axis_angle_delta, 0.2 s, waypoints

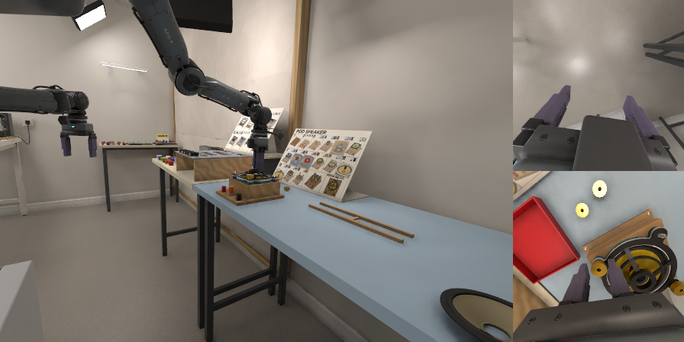R 442 -547 901, 0 1 -100, -96 -28 -1, 33. L 428 180 926, 0 0 -100, 0 -100 0, 94. Camera -510 -545 1055, 98 0 -18, 1 -100 4

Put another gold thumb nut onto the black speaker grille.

right position: 0.0 -0.2 1.6; rotation: 0.00 0.00 1.00 3.0; gripper: 4.2
left position: 0.0 0.0 0.0
